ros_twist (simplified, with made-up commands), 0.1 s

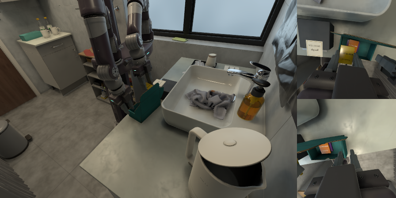R 303 -381 88, 13 16 -98, -13 -98 -18, 24. L 321 -227 140, 23 -1 -97, -10 -100 -1, 43. Base. Camera 667 -736 559, -43 63 -64, 86 51 -7

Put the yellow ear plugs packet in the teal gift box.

right_twist: {linear: {x: 0.000, y: 0.000, z: 0.000}, angular: {x: 0.00, y: 0.00, z: 0.00}}
right_gripper: {position: 0.024}
left_twist: {linear: {x: 0.025, y: -0.071, z: -0.164}, angular: {x: -0.01, y: 0.04, z: -0.10}}
left_gripper: {position: 0.041}
cmd_vel: {linear: {x: 0.000, y: 0.000}, angular: {z: 0.00}}
